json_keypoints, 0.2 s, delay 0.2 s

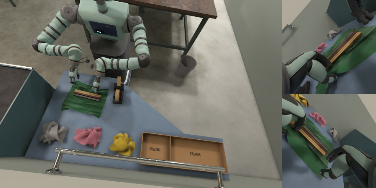R 524 -128 48, 12 -2 -99, 98 -14 12, 32, tips 13 17 104, 17 62 105, 4 62 105. L 564 23 18, 26 -3 -97, -96 8 -26, 26, tips 13 -20 104, 18 -58 105, 3 -59 105. Base. Camera 961 297 875, -44 5 -90, -12 99 11
{"right": {"points": [509.5, -125.9, 166.9, 498.4, -124.6, 44.6, 549.7, -131.9, 51.0], "thumb": [12.7, 17.0, 104.3], "index": [17.2, 61.8, 105.2], "middle": [3.6, 61.7, 105.4]}, "left": {"points": [533.3, 25.7, 133.9, 542.0, 24.5, 12.0, 586.2, 20.6, 23.9], "thumb": [12.7, -20.2, 104.4], "index": [17.7, -58.3, 105.0], "middle": [3.4, -59.2, 105.1]}, "base": [0.0, 0.0, 0.000]}

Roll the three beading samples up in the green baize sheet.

{"right": {"points": [516.1, -124.3, 161.5, 501.1, -122.1, 39.7, 552.7, -129.4, 44.4], "thumb": [12.8, 16.9, 104.3], "middle": [3.6, 62.2, 105.6]}, "left": {"points": [537.9, 25.9, 135.5, 540.7, 25.0, 13.4, 585.7, 21.1, 23.2], "thumb": [12.7, -21.2, 104.4], "index": [17.8, -59.3, 105.0], "middle": [3.4, -60.2, 105.1]}}
